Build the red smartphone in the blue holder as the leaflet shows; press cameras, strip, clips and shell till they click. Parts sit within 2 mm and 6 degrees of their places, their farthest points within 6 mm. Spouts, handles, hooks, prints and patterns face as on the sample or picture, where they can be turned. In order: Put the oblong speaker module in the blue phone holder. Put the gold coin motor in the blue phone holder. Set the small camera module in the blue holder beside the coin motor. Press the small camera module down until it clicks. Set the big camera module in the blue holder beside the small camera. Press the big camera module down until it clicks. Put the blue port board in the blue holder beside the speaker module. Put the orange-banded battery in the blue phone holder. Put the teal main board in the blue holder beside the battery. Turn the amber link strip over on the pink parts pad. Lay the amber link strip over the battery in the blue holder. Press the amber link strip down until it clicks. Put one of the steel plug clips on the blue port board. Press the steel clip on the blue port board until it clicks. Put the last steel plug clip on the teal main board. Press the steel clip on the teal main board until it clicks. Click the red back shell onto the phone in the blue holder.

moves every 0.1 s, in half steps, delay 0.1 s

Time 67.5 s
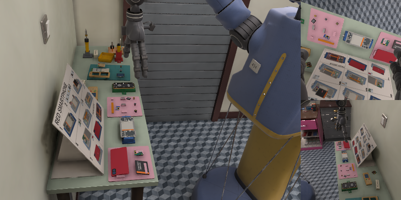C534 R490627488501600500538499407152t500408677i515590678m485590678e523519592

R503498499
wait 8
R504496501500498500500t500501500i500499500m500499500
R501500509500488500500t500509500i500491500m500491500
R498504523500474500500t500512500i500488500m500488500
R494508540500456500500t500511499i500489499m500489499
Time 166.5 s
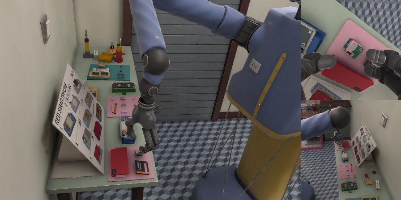C534 R500693439490599492567501426047t500464659i515534660m485534660e492563542

R517500449510442508500
R515502452509444510500
R514506456509444510500
R512510462510446508500
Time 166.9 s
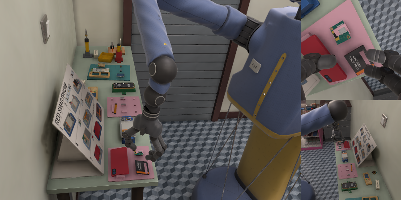C534 R503694429488599494590508457047t500464659i515534660m485534660e495559527

R510516472510452508500e513496452
R509520482508456507500e513496460
R505518491506464506500e508500473
R503516499505474504500e504504482
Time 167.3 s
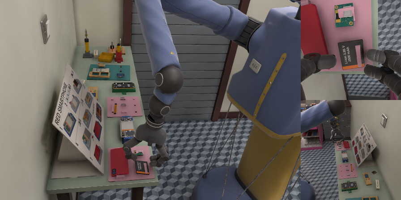C534 R505697421484599495599516498047t500464659i515534660m485534660e499557516

R503512499503484503500
R503508499501490503500
R502504501502496501500
hold
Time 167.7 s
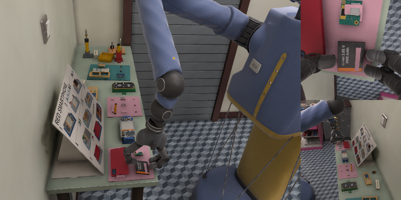C534 R505701421482598496597518513047t500464659i515534660m485534660e500557513

R503496499500500500500
hold
R503498499499500502500
R502502494501502504500
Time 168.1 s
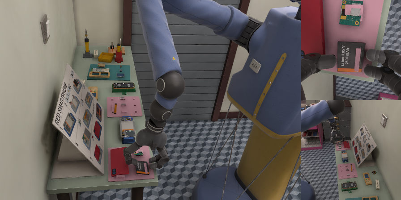C534 R505701421482598496597518514047t500464659i515534660m485534660e500557513

R503504491500502506500
R503506492
R501508498
R500508500
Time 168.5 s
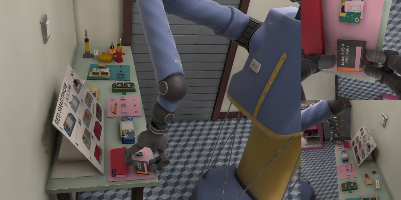C534 R505702419479598496597521513047t500464659i515534660m485534660e500558511

R501506498
R501502498
hold
hold
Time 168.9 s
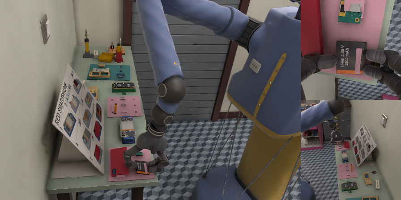C534 R505704420479598496597521513047t500464659i515534660m485534660e500559510

hold
R503498499t500507500i500492500m500491500
Rt500500501i500499500m500499500
Rt500503499i500496499m500496499
Rt500504498i500497499
Ri500496499m500496499
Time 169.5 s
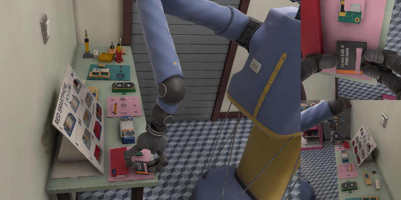C534 R505704419479598496597521513043t500466659i515531660m485531660e500559510

Rt500505498
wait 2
R503486499
R501472503
R498456512
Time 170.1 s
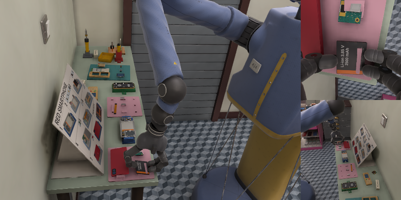C534 R505703419479598496597521513042t500466659i515531660m485531660e500559511

R494450528501500498500
R483460558503500492500e489476571
R472474588502500490500e483482598
R464488604502500488500
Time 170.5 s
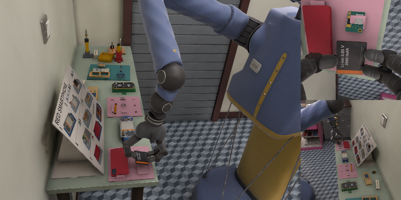C534 R503694426481598496597519513042t500466659i515531660m485531660e500553520

R464496610502500488500
R463498612502500488500e484506620
R463498612504500489500
R465496607504500489500
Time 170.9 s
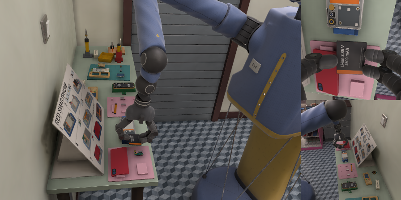C534 R495693450490599497599511514042t500466659i515531660m485531660e496552546

R468498599504500489500e498512597
R472504583504500489500e497520584
R479510563503500491500e487548570
R488518538503500492500e485552541
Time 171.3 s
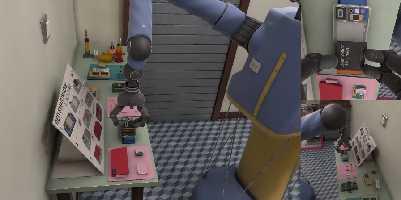C534 R488694471498600499599502514042t500466659i515531660m485531660e495554568

R496522516502500494500
R501512503
hold
hold
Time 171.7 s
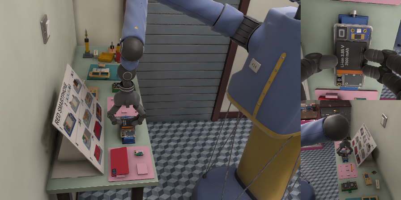C534 R486698477503600500599497514042t500466659i515531660m485531660e493562574

hold
R503498499
R503500497503500499500
R504502495504498499500
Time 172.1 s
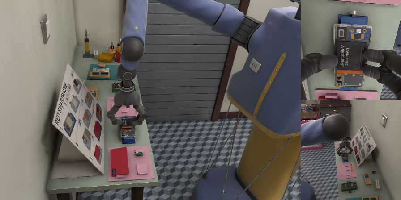C534 R486698477503600500599498514042t500466659i515531660m485531660e493561573

R504502495
R503502499502500501500
hold
R502500501
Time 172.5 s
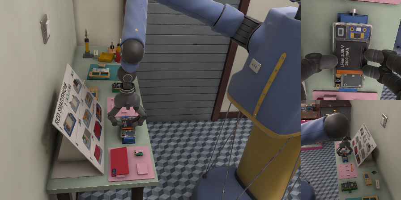C534 R486699477503600502599497515042t500466659i515531660m485531660e493562571

R503502499
R503504499
R503502499
R503502499
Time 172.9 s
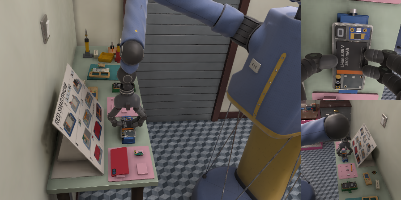C534 R486700477503600502599497515042t500466659i515531660m485531660e492562570

R503498499
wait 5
Rt500502499i500497499m500498499
Rt500501500i500499500m500499500
Rt500499500i500502500m500501500
Rt500497500i500503500m500503500
hold
Ri500502500m500503500
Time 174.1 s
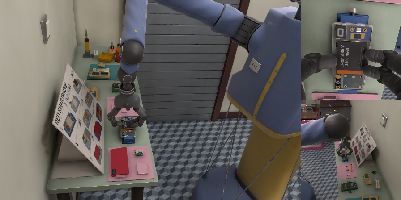C534 R486700477503600502599497515045t500465659i515533660m485532660e492562570

R503496499
hold
R503494499t500501500
R503494499
R503490499
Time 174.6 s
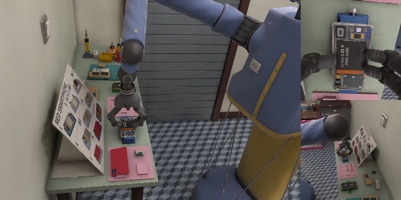C534 R486700477503600502599497515048t500464659i515534661m485534660e492562570

R503488499
R503488499
hold
hold
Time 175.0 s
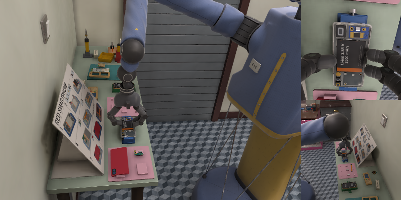C534 R486698477503600502599497515048t500464659i515534661m485534660e493561571

hold
R503486497t500507500i500493500m500492500
R505476491t500511500i500489500m500488500
R515474471496498501500i500487500m500488500
R527482448489496500500t500501499i500499499m500500499
